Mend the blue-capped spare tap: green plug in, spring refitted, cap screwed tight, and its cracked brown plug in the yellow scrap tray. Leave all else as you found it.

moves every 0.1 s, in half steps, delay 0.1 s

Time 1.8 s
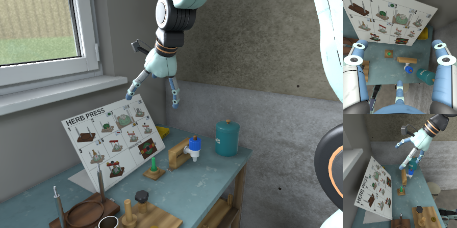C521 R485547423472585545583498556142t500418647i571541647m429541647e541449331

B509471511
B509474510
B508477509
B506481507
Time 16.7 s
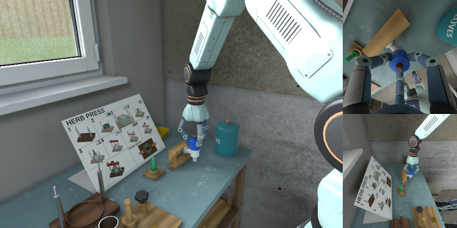C521 R519600439500600500598500481037t500473646i522513646m477513646e540473383

R500498500500388500500
R500498500500388500500
R500498500499390502500i479486488m523487488
R500498500499390502500
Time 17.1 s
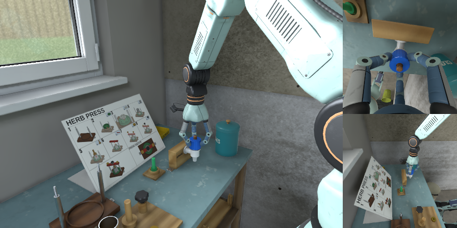C521 R519599439500600500580500560037t500473646i522513646m477513646e540473383

R500498500500388500500
R501498498500388500500
R501498498500388500500
R500498500500388500500
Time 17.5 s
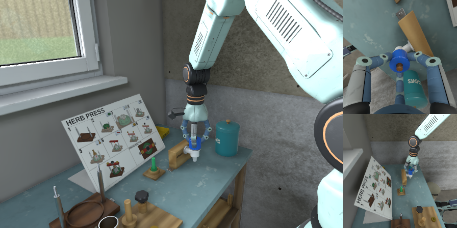C521 R519599439500600500509500600037t500473646i523513646m477513646e540473383

R500498500499388502500
R500498500499388502500
R502496501500388500500
R501496498500390500500
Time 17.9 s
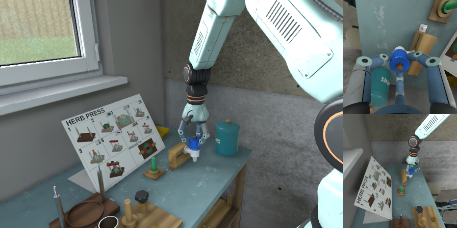C521 R519599439500600500432500573037t500473646i523513646m477513646e540473383

R500498500500390500500
R502496501500388500500
R502496501500388500500
R502496501500390500500
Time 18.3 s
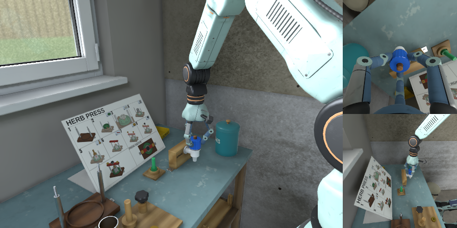C521 R519599438500600500400500498037t500473646i523513646m477514646e540473383

R500496500499390502500i479485488
R500496500499388502500
R502496501500388500500
R502496501500388500500
